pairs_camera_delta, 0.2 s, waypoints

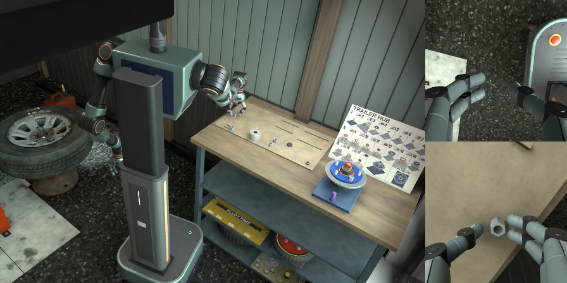R 137 -172 2098, -6 78 62, -99 -10 3, 31, tips 0 -25 145, 12 23 146, -12 23 147. L -549 190 2030, -18 75 63, 87 42 -25, 30, tips 0 24 145, 12 -23 147, -12 -23 147. Base. Camera 2028, 6 -78 -62

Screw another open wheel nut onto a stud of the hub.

R: position x=+0 y=+2 z=+2 rotation rx=+0.2 ry=-0.8 rz=-0.4 grip=-7 thumb thumb_x=+0 thumb_y=+4 thumb_z=+0 index index_x=+0 index_y=-3 index_z=+0 middle middle_x=+0 middle_y=-4 middle_z=+0 | L: position x=+0 y=+0 z=-1 rotation rx=-0.1 ry=+0.0 rz=+0.6 grip=+1 thumb thumb_x=+0 thumb_y=+0 thumb_z=+0 index index_x=+0 index_y=+0 index_z=+0 middle middle_x=+0 middle_y=+0 middle_z=+0 | base forward=+0 left=+0 turn_left=+0.0
